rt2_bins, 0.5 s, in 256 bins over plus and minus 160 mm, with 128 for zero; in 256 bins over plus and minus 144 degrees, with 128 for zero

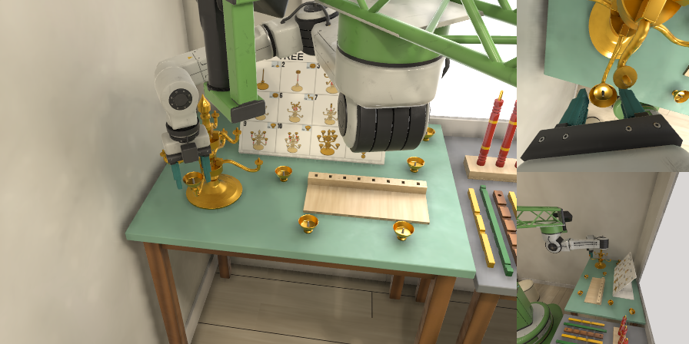R 709 185 139, 4 -4 -100, -17 -98 3, 55. Base. Camera -120 425 765, 73 -36 -59, -47 -88 -4

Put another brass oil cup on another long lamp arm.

0 127 128 142 128 128 128 98 128 128 128
